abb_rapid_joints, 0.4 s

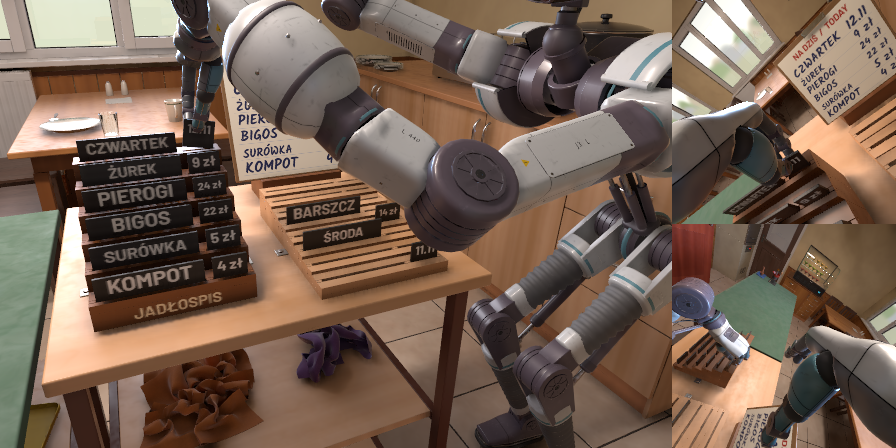R joints 148 44 -63 94 80 -107 46, 723 -221 511, 0 0 -100, 100 0 0, 119, tips 21 -14 152, 30 130 154, 6 130 155. L joints 114 15 -48 76 84 -82 -34, 859 -86 249, 18 -11 -98, -9 99 -12, 0, tips 21 -47 152, 34 -67 154, 8 -67 154. Torso joints 299. Base. Camera 889 829 454, -28 -86 -42, -95 30 1
T_ROB_R: MoveAbsJ [147.8,44.2,-63.1,94.0,80.5,-107.2,46.0], vmax, fine, tool0;
T_ROB_R: g_MoveTo 119.0;
T_ROB_R: Set_thumb [21.3,-13.6,151.9];
T_ROB_R: Set_index [30.0,129.6,153.6];
T_ROB_R: Set_middle [5.7,130.3,154.5];
T_ROB_L: MoveAbsJ [114.3,15.5,-47.6,75.8,84.0,-82.3,-34.2], vmax, fine, tool0;
T_ROB_L: g_MoveTo 0.0;
T_ROB_L: Set_thumb [21.2,-47.1,152.5];
T_ROB_L: Set_index [33.9,-66.7,154.5];
T_ROB_L: Set_middle [8.3,-66.8,154.2];
Set_torso [298.9];
Set_base [0.0,0.0,0.0];

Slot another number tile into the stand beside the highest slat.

T_ROB_R: MoveAbsJ [147.7,44.3,-63.1,94.1,80.5,-107.1,46.0], vmax, fine, tool0;
T_ROB_R: Set_thumb [21.2,-13.5,151.9];
T_ROB_L: MoveAbsJ [114.0,15.6,-48.1,74.9,85.5,-82.1,-34.1], vmax, fine, tool0;
T_ROB_L: Set_thumb [24.2,-67.9,144.5];
T_ROB_L: Set_index [31.4,-56.1,150.4];
T_ROB_L: Set_middle [7.6,-56.3,149.1];
Set_torso [299.8];
